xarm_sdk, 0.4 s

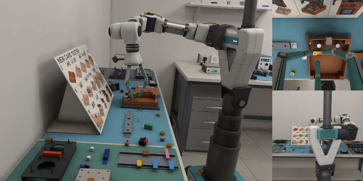R 530 -14 55, -8 3 -100, -67 -74 3, 29, tips 0 -21 200, 18 11 199, -18 11 200. Base. Camera 739 961 398, -21 -93 -31, -98 20 6
arm.set_servo_cartesian([530.2, -14.5, 54.7, 178.1, 4.6, -42.3])
arm.set_gripper_position(143)
arm.move_thumb(0.0, -21.2, 199.5)
arm.move_index(18.1, 10.6, 199.3)
arm.move_middle(-18.2, 10.9, 199.8)
base.move(0.0, 0.0, 0.0)

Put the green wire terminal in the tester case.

arm.set_servo_cartesian([524.4, 73.8, 71.6, 178.9, 2.5, -38.7])
arm.set_gripper_position(150)
arm.move_thumb(0.0, -21.8, 199.5)
arm.move_index(18.7, 11.3, 199.3)
arm.move_middle(-19.0, 11.1, 199.8)
base.move(0.0, 0.1, 0.0)
